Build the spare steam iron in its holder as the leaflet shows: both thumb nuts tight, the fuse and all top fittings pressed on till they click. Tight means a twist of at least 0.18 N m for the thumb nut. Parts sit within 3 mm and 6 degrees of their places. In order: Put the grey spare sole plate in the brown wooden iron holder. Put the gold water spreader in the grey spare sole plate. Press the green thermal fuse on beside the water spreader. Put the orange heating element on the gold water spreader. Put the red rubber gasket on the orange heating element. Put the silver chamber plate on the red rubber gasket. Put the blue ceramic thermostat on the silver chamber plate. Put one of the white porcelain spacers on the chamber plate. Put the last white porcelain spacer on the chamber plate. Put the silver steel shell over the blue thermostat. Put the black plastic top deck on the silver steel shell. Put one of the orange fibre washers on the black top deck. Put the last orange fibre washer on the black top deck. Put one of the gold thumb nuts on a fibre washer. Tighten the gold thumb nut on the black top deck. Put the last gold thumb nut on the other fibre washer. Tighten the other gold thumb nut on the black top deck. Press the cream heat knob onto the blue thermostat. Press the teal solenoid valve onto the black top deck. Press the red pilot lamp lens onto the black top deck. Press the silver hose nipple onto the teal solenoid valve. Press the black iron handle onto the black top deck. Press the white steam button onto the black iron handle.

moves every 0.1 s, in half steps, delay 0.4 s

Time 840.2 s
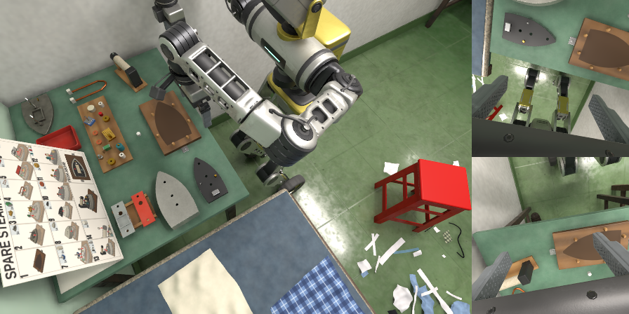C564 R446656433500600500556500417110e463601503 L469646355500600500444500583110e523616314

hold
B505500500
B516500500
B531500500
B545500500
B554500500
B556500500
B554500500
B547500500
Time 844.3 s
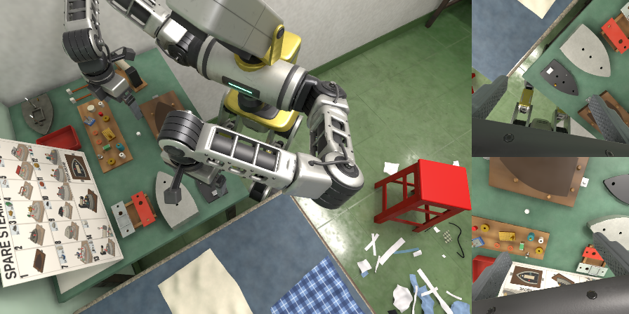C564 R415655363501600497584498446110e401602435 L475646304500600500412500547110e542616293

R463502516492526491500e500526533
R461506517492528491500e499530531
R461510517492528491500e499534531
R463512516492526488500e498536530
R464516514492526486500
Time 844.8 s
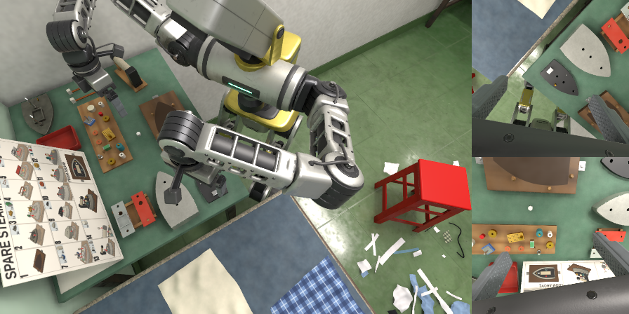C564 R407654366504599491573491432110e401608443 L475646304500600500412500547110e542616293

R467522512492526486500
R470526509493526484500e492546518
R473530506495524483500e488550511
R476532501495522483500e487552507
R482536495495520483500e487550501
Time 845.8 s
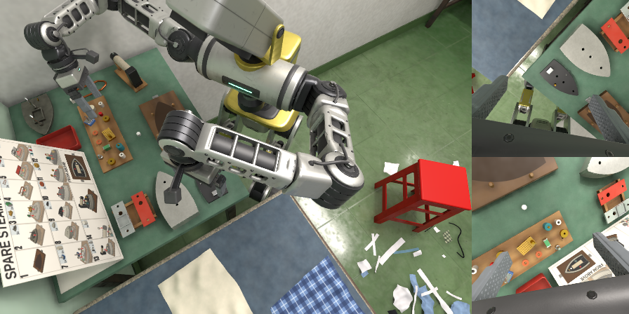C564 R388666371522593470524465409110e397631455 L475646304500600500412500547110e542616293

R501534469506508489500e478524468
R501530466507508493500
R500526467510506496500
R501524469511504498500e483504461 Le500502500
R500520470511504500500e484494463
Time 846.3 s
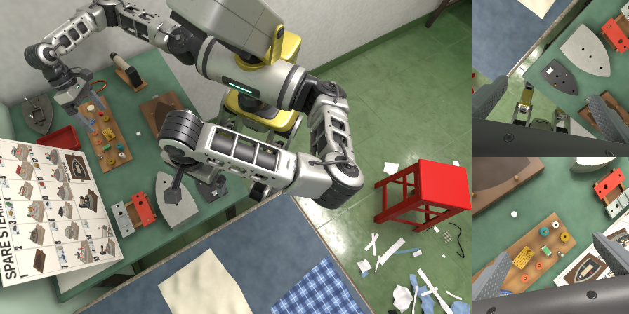C564 R386676365532590469508465407110e392642449 L475646304500600500412500547110e542616293

R495518469513506505500e486486459 Le501502499
R492516474514506506500e490486460
R489510480512506507500e493482466
R485506484514506509500e494476467
R483502488514508512500e495474472
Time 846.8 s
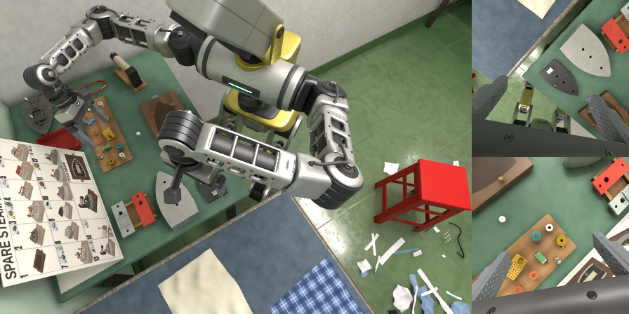C564 R386682358534590474502472404110e387645439 L475646304500600500412500547110e542616293

R480498491512508513500e497474473
R478496494512508513500e499468479
R473494498511508515500e501470483
R473492501509510513500e502472487
R473490503509510513500e502476487
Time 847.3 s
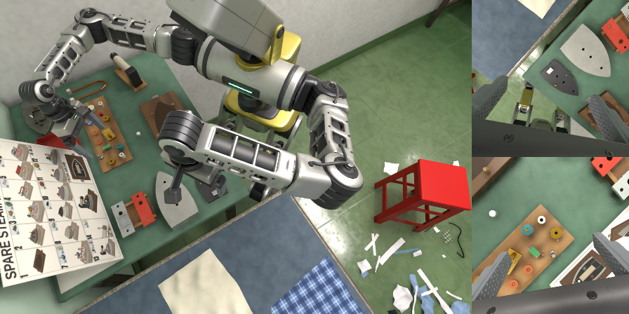C564 R383686351525596486497486401110e385639429 L475647304500600500412500547110e542616293

R474488505508508514500e503474489
R477488505507508513500e504474493
R479488506505508511500e504478496
R479490506505506509500e504482496
R483490505504506507500e503488497
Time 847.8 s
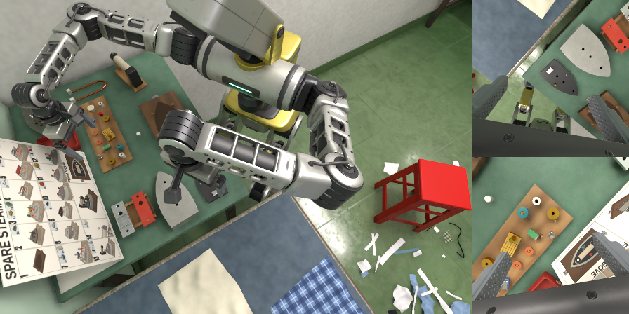C564 R377684350514599493490495401110e385631424 L475646304500600500412500547110e542616293

R487492504503506506500e503488497
R491496505e501492499
R494496503501502501500e501494499
R499498501501500501500
R500500500
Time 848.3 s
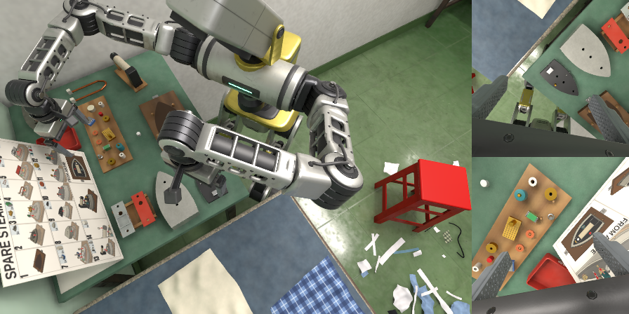C564 R370681352503600499484499401110e386626423 L475646304500600500412500547110e542616293

hold
hold
R513500491500504500460 L516504502500498500500e521488502
R528500480500506500460e496506487 L537510504500496500500e545480501
R546498468500510500460e495508477 L565516508500492500500e574478502
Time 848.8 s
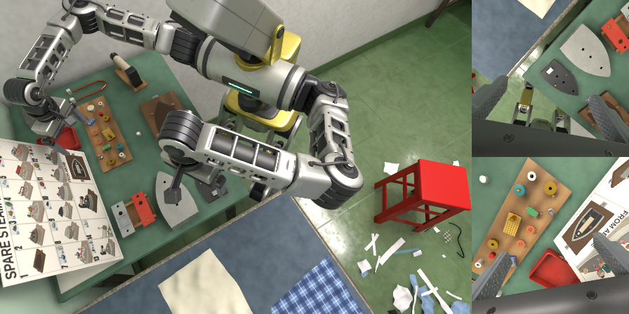C564 R369680353500600500481500402110e386625423 L475646304500600500412500547110e542616293

R561500457500514500485e498498466 L585522511500488500500e591490500
R577500444500516500500 L603526513500486500500e602510498
R587500435500520500500 L614528514501486499500e610524501
R590500432500520500500 L617530514501484499500e614530511
R591500434500520500500 L617530514500484500500e617536522
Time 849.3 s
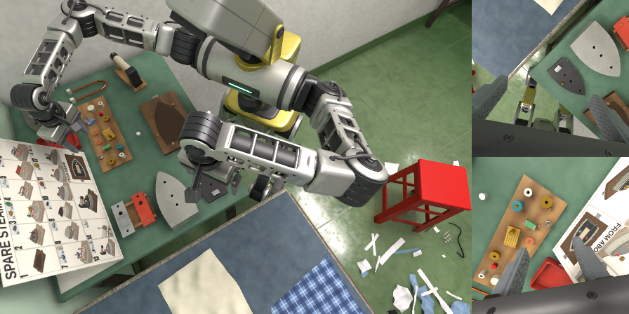C564 R376680347500600500475500403054e386625420 L485649306500600500410500543110e551613294

R591498434497522500500 L618528515501484499500e618542532
R591500434497522500500 L618528515501484499500
R591500434499520499500 L618530515501486499500
R590500435500520500500 L620530514501486499500
R580500442500518500500 L620530514500484497500
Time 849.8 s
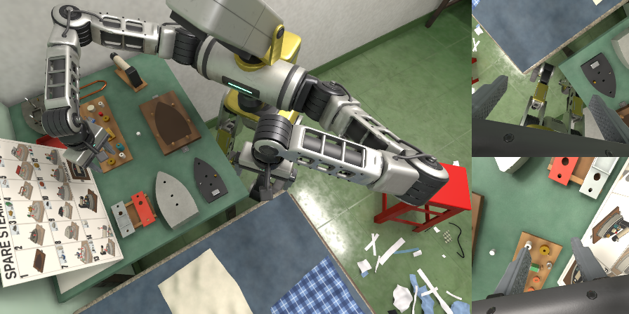C564 R398680332500600501460500408054e389618403 L513657309499600499405500531110e582619296

R567500451499514499500 L614528514499484499500
R542500469499510499500 L589522510500488497500
R520500484 L562516508501492499500
R510500490500502500500e510492490 L551512504501494499500e531526562
R512500492500502500500 L551510504499494499500e529514569
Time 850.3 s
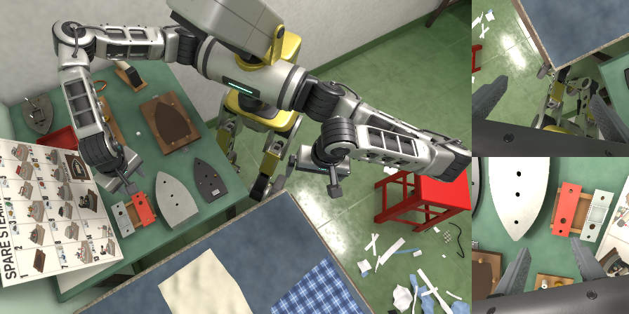C564 R424680313500600500442500419054e398613381 L548666314499600500401499515110e613636314

R510498493 L561514506499492499500e530514587
R504500496 L583522510500488500500e531512633
L606528513501486499500e524498672
L617530517500484497500e503476678
R500500500500502500500 L616530515499486499500e482462662
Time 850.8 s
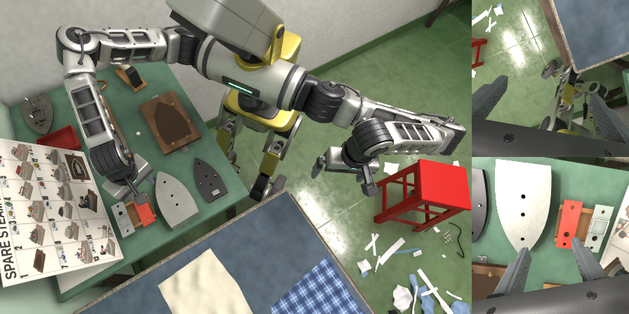C564 R430680309500600500438500421054e403612374 L564670316499600500400499508110e625648335

L607526512499486499500e474470618
R500500500 L592520510499488499500
L566516506500492500500
L539512504500494500500
L517506501
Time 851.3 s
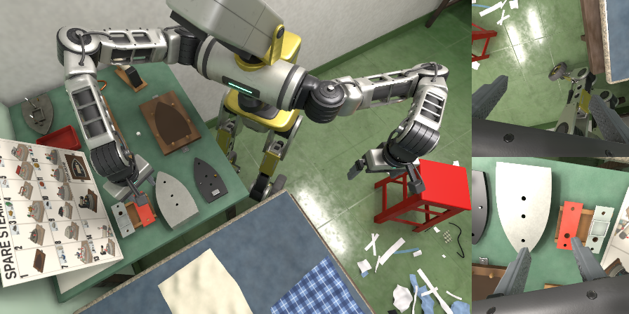C564 R430680308500600500438500422054e403612374 L595678320500600500400500494110e628645378

L504502499
hold
hold
hold
hold
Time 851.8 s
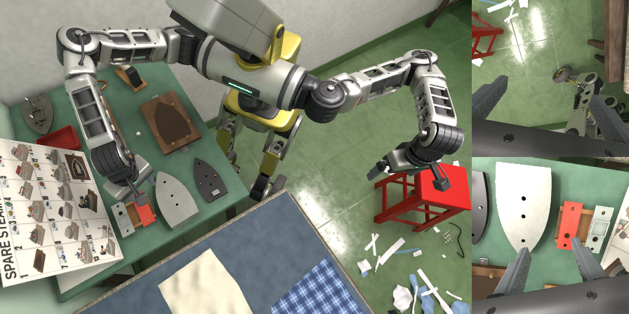C564 R430680308500600500438500422054e403612374 L607681322500600500401500488110e624644389

L500500500 B496500504
B486500514
B473499528
R504496502 L504500504 B461499540
B451498550
L503500503 B444497558
B439496563
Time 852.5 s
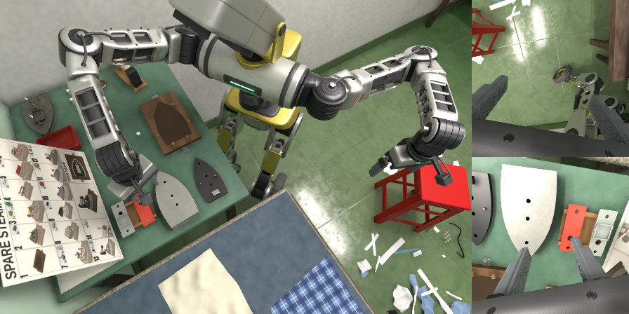C564 R434680309500600500440500420054e405612374 L611681327500600500401500485110e625644393

B437496565
R501500501 B438496564
B442497561
R499500499499498499500 B448497555
B456498547
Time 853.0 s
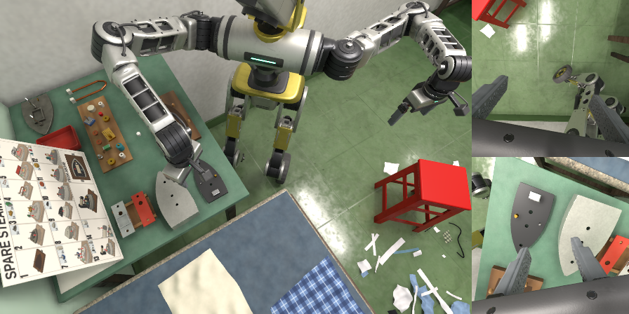C564 R466680322500600500458500409054e422612378 L635681377500600500406500465110e634644441

R499502499500500500500 B465499536
R499502499 L497500497 B477499524
L499500496 B490500510
R494502497 B499500497
B501500485
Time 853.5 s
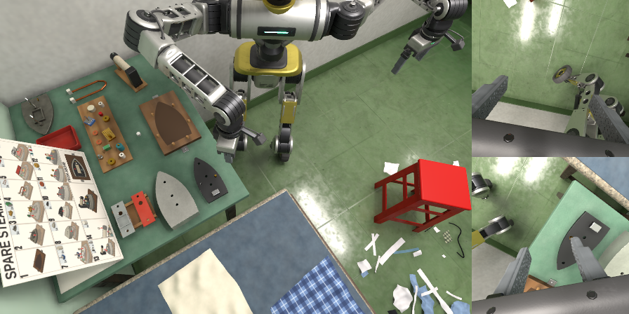C564 R494679341500600500479500402054e440612388 L648681431500600500416500446110e633644495

R500500500 B501500474
L500500500 B500500463
R500500500 L500500497 B499500453
B499500445
R499500501500502500500 B499500437
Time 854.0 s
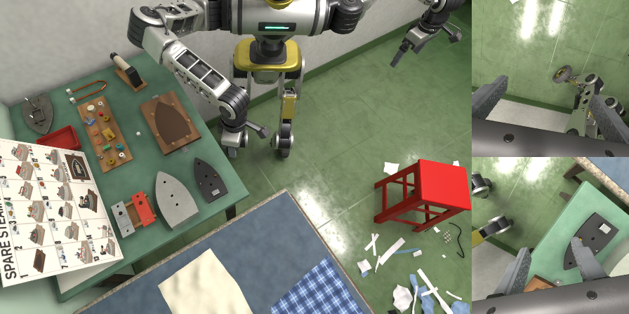C564 R494680345500600500479500402054e441612392 L648681434500600500416500446110e633644504

L499500499 B500500431
R497500500 B500500426
B500500424
B500500424
B500500425
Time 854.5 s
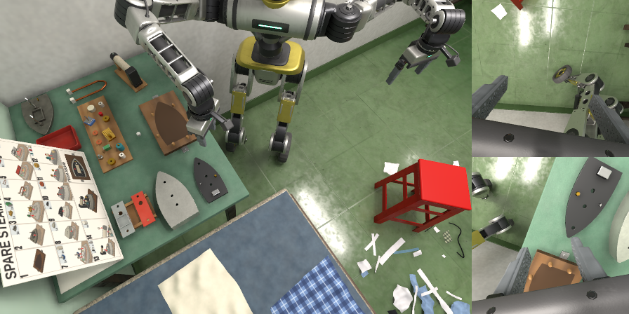C564 R471680355500600500458500409054e430612409 L639681410500600500407500464110e639644483

B500500428
B500500433
B500500439
B500500447
R501500499 B500500456
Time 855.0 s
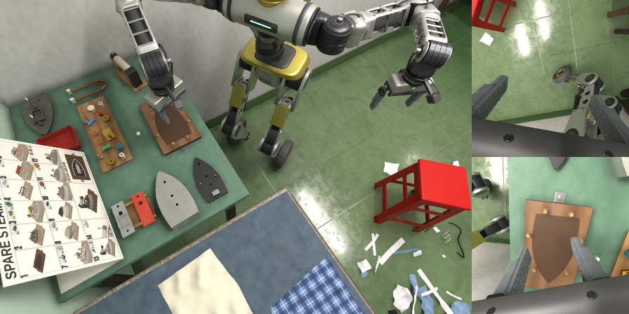C564 R442680376500600500434500425054e419612440 L620681381500600500400500493110e641644450

L501500501 B500500467
B500500478
R501500499 B500500489
R501500499500498500500 L501500501
hold
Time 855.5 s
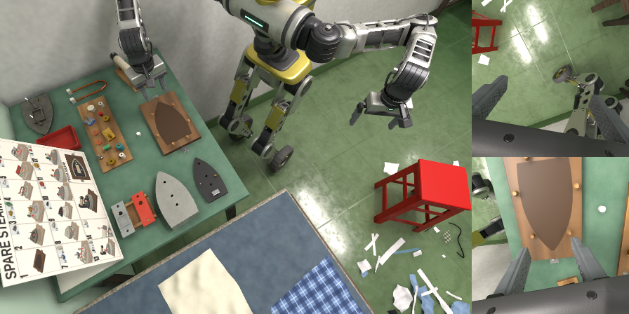C564 R427680396500600500420500440054e417612465 L601681364500600500401500513110e635644426

hold
hold
hold
B505500500
B517500500
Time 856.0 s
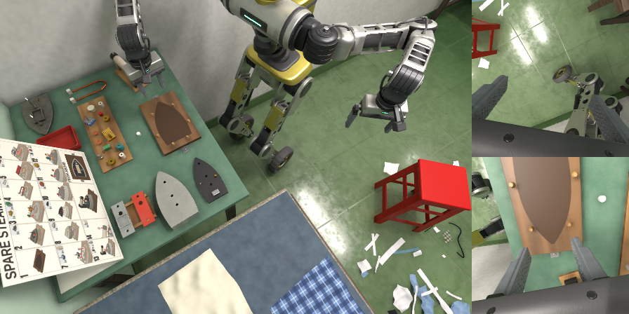C564 R425680398500600500419500442054e417612469 L599681362500600500401500516110e634644422

B532500501
B545500501
B554500501
B557500501
B555500501
B548500500
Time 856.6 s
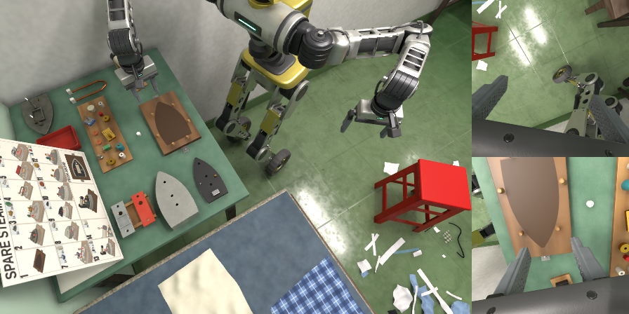C564 R419680392500600500419500441054e412612464 L592681355500600500401500516110e629644418

B538500500
B525500500
B510500501
B500500507
B498500518
